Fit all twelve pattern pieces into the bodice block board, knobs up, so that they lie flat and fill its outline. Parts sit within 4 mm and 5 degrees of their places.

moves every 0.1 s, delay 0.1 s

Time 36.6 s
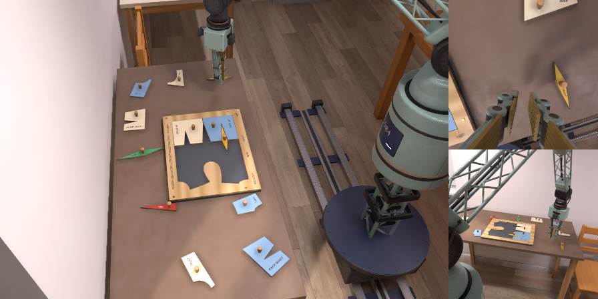C547 R498759594500600499531501595021e557576568

R497502543502483501500
R497506532502487500500
R497509521502491500500
R499510511502496501500
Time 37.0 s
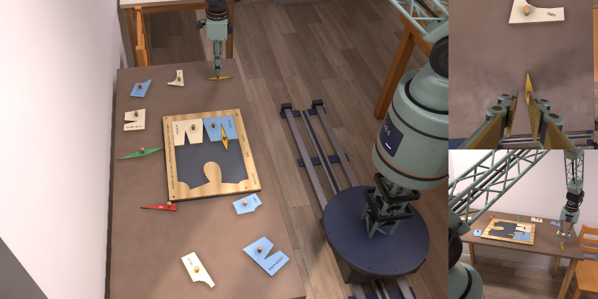C547 R497760614501600499503501600021e559581580

R500510504
R500507500501500501500
R499503499
R500501500501500500500
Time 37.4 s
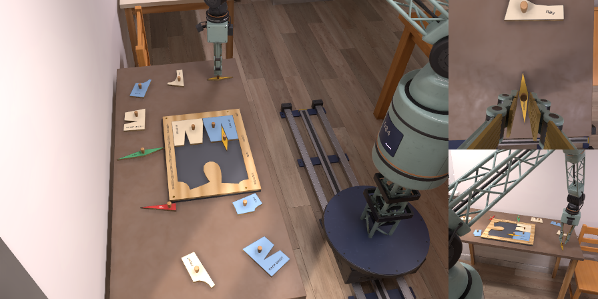C547 R497764616500600499501501600021e558584582

hold
hold
hold
R499505500500500500515
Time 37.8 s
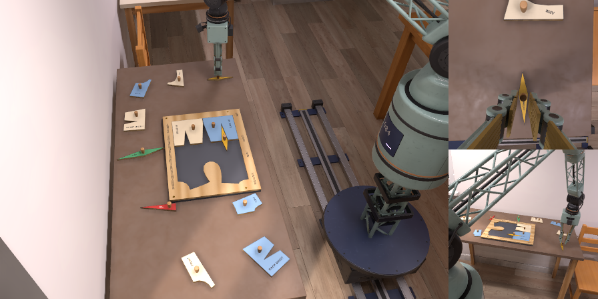C547 R497764616500600500501500600021e558584582

R499510500
R500514500
R500514500
R500510500
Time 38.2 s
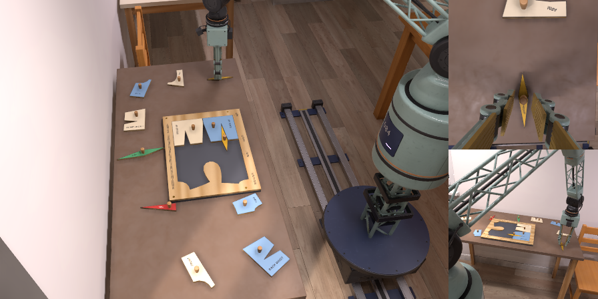C547 R497769616500600500501500600036e556587582

R500506500
hold
hold
hold
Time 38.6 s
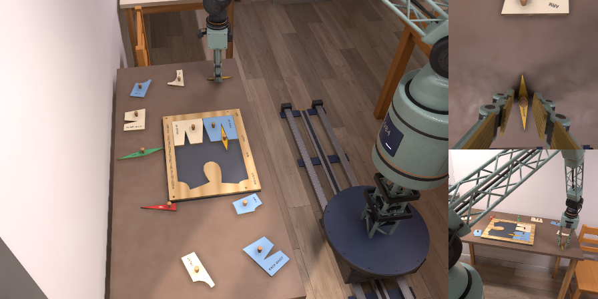C547 R497771616500600500501500600036e555589583

hold
R500500500500499500471
hold
R500500500500500500500
hold
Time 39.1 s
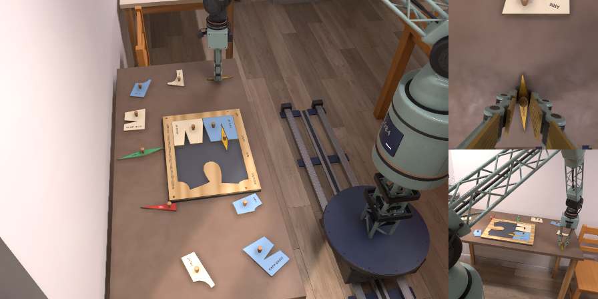C547 R497771616500600500500500600019e555589583

hold
hold
R500496500
R500490500
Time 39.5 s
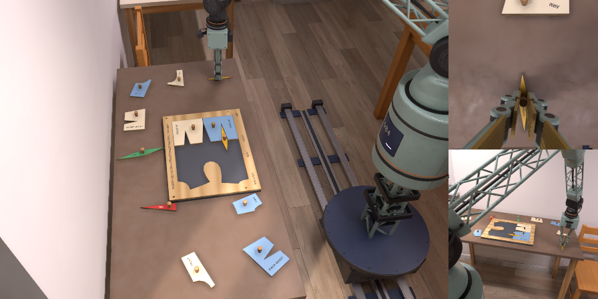C547 R497771616500600500500500600012e555589583

R500481500
R500475500
R499475496500499499500
R498480491499496499500
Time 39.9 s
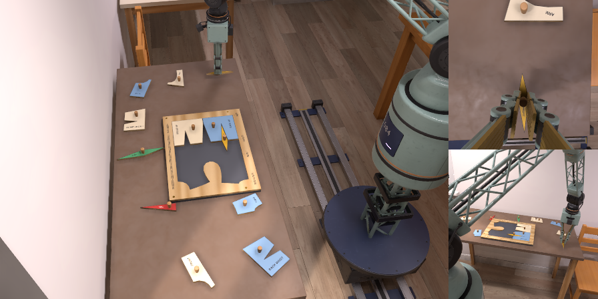C547 R497762616499600500500500600012e558584581

R495488482500492499500
R493495472500488500500
R490499462500484500500
R488500455500481500500
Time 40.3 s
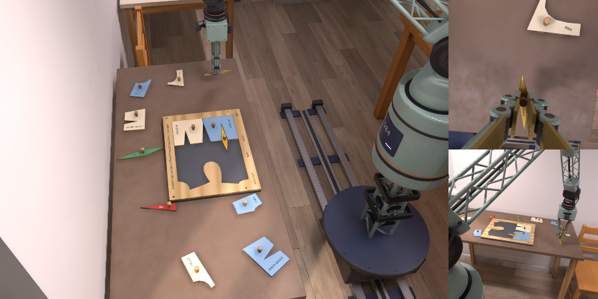C547 R494758606500600500486499599012e558579575

R487501450499479499500
R487501449499479499500
R487500450499479500500
R487499450499478500500
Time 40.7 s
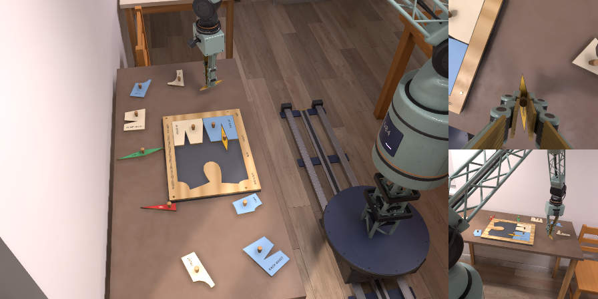C547 R489758587501600501459499591012e553577561

R487500450498478500500
R487501450498479500500
R487500449498479500500
R487500449499479500500
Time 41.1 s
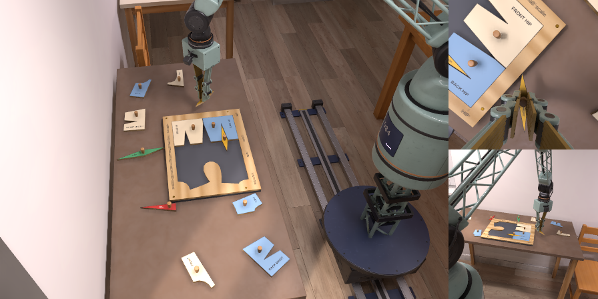C547 R483758562501600501428500569012e549577547

R487500449499479500500
R487500450498479501500
R487500450498478501500
R487500450498478500500
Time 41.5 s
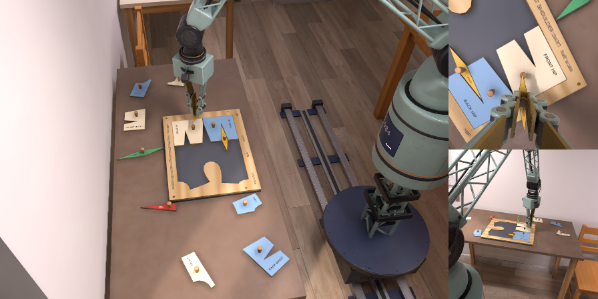C547 R477758539500600501409500542012e546578532

R487500451499479500500
R488500454499481501500
R490501461499484501500
R492503470499487500500
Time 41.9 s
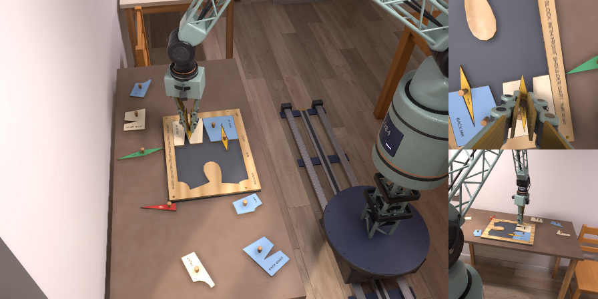C547 R472758518500600501401500512012e544579518

R495508481498492500500
R497512491498496501500
R499515497
R500514500
